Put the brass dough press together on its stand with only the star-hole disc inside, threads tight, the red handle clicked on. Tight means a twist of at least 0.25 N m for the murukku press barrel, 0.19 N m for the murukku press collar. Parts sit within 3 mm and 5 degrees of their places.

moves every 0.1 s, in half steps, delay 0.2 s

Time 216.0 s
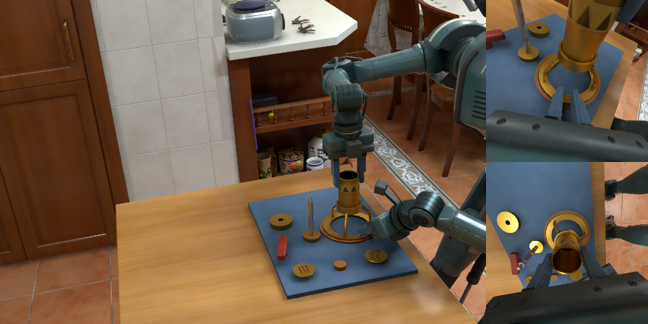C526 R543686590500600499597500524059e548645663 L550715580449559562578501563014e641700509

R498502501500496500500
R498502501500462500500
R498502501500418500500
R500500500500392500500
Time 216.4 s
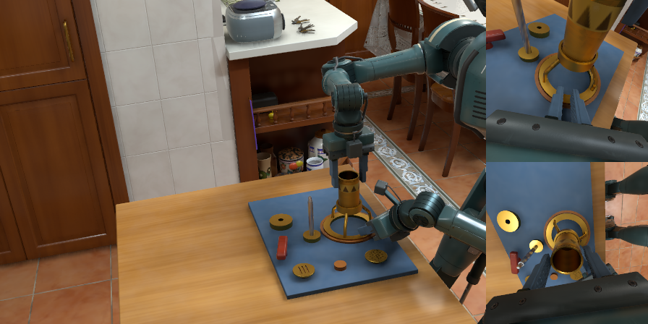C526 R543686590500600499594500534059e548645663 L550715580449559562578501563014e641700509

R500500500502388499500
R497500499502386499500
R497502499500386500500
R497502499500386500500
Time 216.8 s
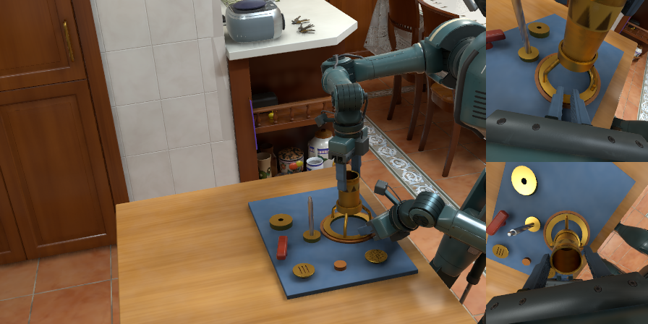C526 R543686590500600500541500591059e547643663 L550715580449559562578501563014e641700509

R498500501500386500500
R500500500500386500500
R500500500500386500500
R497502499500386500500
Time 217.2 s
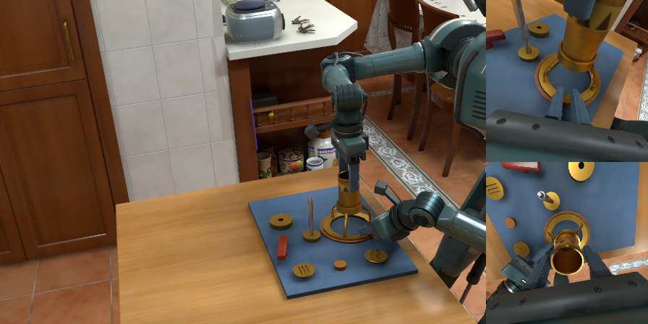C526 R543686590500600499461501592059e547642664 L550715580449559562578501563014e641700509

R497502499500386500500
R498502501502386499500
R498500501502386499500
R497500499500386500500
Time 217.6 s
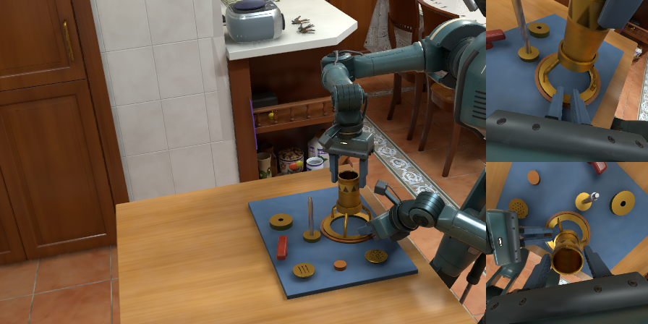C526 R543687590500600499406500533059e547641664 L550715580449559562578501563014e641700509

R499500498500386500500
R500500500500386500500
R500500500500386500500
R498502501502386499500
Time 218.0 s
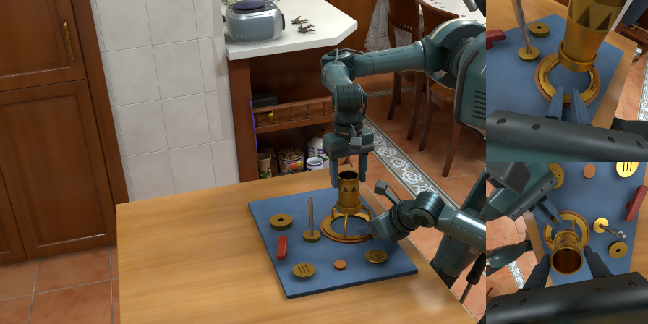C526 R543686590500600499412499453059e547640664 L550715580449559562578501563014e641700509

R497502499502386499500
R497502499500386500500
R500500500500386500500
R498500501502386499500
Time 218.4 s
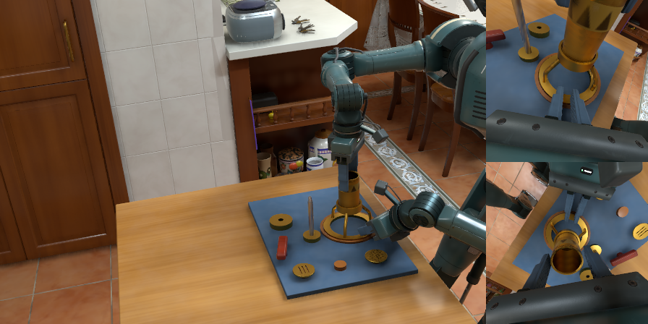C526 R543686590500600499475499403059e547639664 L550715580449559562578501563014e641700509

R497500499502386499500
R497502499500386500500
R500502500500386500500
R498500501500386500500
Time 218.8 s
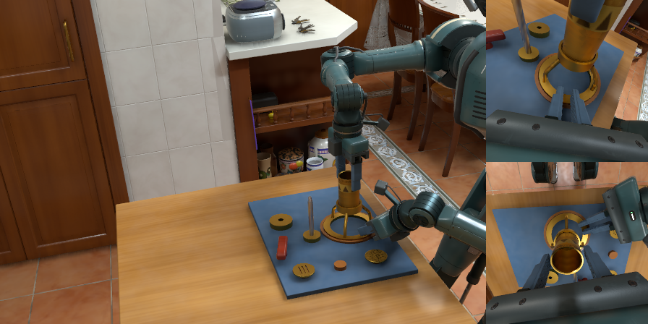C526 R543686590500600499555499416059e547638664 L550715580449559562578501563014e641700509

R498500501502388499500
R498502501502424499500
R499502498500468500500
hold
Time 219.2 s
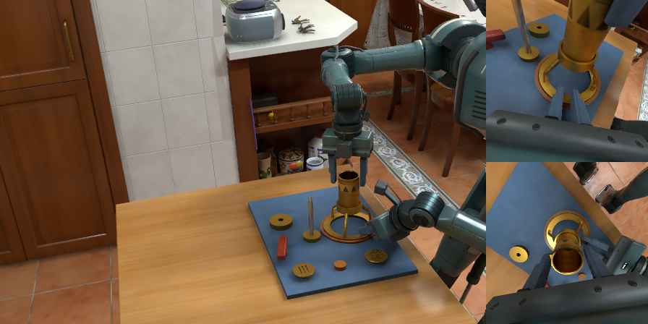C526 R543686590500600499597500476059e547638664 L550715580449559562578501563014e641700509

R500500500500500500479
hold
hold
hold
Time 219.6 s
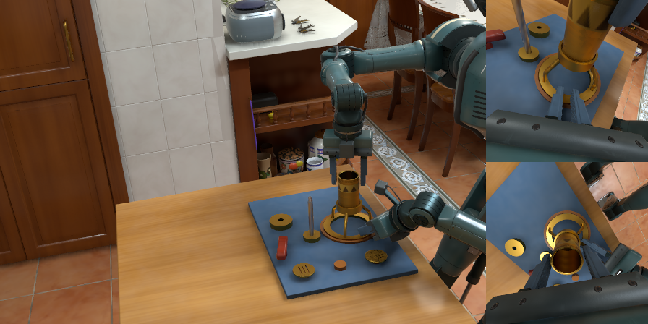C526 R543686590500600499597500477049e547638665 L550715580449559562578501563014e641700509

R497502499500502500500
R497502499500538500500
R497502499500582500500
R497502499500608500500
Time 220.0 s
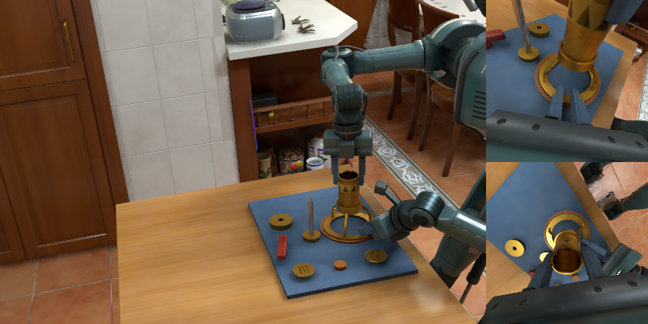C526 R543686590500600499595500468049e547638664 L550715580449559562578501563014e641700509

R497502499500612500500
R497502499500614500500
R497502499498614501500
R497502499498614501500
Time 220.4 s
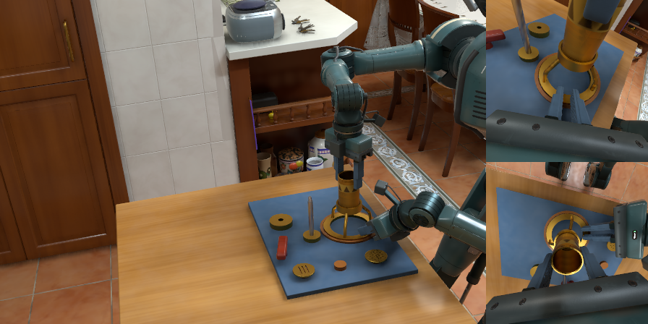C526 R544686590500600500543499410049e547638664 L550715580449559562578501563014e641700509

R497502499498614501500
R497502499498614501500
R497502499498614501500
R497502499498614501500
